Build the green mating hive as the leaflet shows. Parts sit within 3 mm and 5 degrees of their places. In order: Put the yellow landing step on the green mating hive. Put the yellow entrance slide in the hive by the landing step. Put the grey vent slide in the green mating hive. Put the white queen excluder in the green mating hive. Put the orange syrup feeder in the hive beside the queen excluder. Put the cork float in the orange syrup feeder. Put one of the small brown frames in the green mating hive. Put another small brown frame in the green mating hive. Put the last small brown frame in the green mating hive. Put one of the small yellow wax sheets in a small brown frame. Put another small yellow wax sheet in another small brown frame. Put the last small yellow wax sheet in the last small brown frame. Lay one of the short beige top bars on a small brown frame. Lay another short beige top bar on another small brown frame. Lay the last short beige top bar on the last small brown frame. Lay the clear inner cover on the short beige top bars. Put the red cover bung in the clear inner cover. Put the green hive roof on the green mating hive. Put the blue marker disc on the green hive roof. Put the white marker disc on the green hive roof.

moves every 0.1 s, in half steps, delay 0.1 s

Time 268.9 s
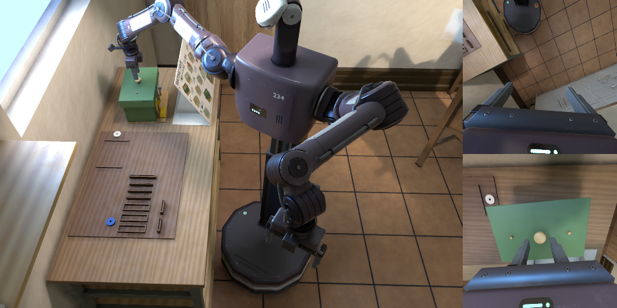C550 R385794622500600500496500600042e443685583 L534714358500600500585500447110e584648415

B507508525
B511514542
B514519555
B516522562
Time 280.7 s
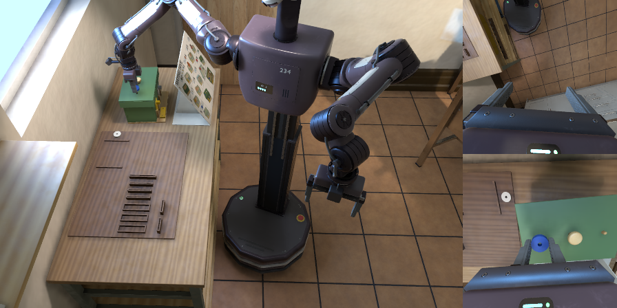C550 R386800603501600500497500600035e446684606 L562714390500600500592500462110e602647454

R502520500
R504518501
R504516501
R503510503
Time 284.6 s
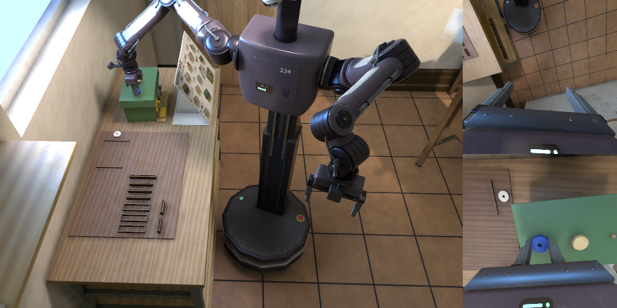C550 R386804602501600501497499600033e444686605 L563714390500600500592500462110e602647454

R495504497
R493504496
R493504496
R494504501
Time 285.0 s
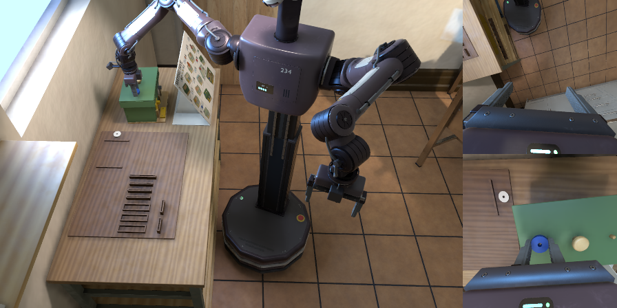C550 R385804602501600501497499600033e443686605 L563714390500600500592500462110e602647454

R497504503
hold
R500504508
R502504509
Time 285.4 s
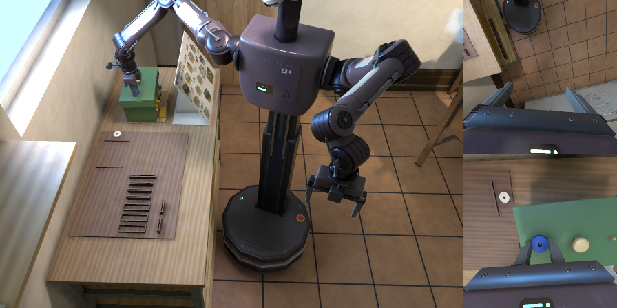C550 R385804602501600500497500600033e442686605 L563714390500600500592500462110e602647454

R504504511
R505504512
R507504514
R511504513
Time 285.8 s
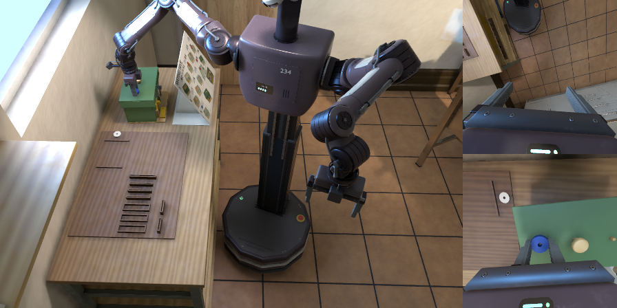C550 R385804603501600499496501600033e443686605 L563714390500600500592500462110e602647455

R514504511
R514504510
R515504506
R514504501
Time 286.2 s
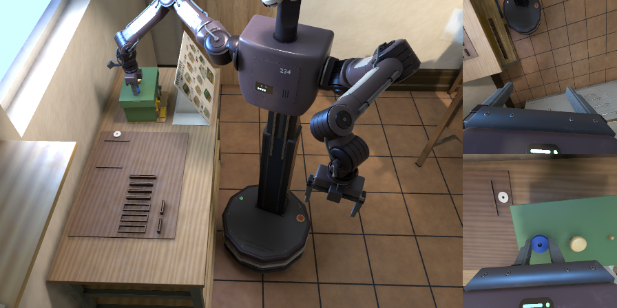C550 R386804604500600500497500600033e444686606 L562714390500600500592500462110e602647455

R513504499
R511504496
R510504494
R511504490
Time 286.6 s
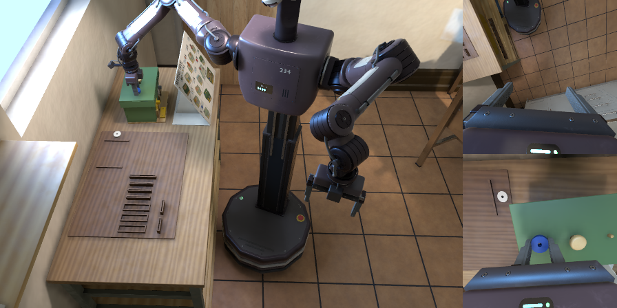C550 R386804603500600500497500600033e445685606 L562714390500600500592500462110e602647454

R509504488
R505502495
R504504499
hold
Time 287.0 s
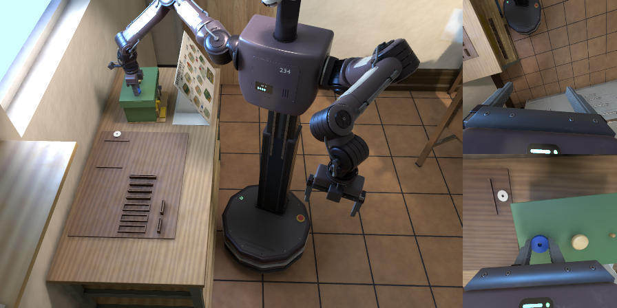C550 R386804603500600501497499600033e444685606 L562714390500600500592500462110e602647454

R504504499
R504504499
hold
R504502501500500502500
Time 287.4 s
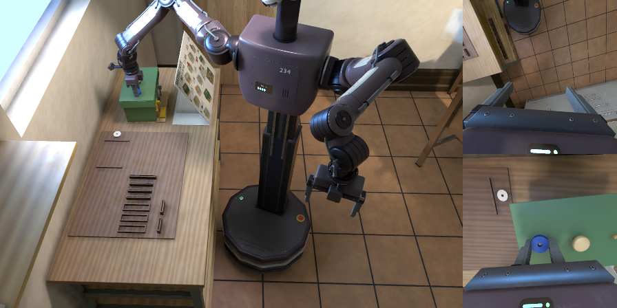C550 R386806603501600500497500600033e444686605 L562714390500600500592500462110e602647454

R504502501
R504504501
R502506500
hold
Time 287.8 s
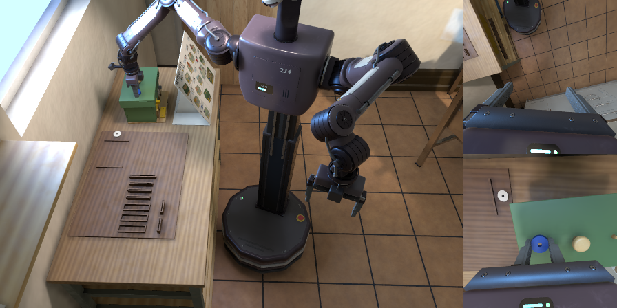C550 R386806603500600500497500600033e444686606 L563714390500600500592500462110e602647454

R501508502
hold
R502506500
hold
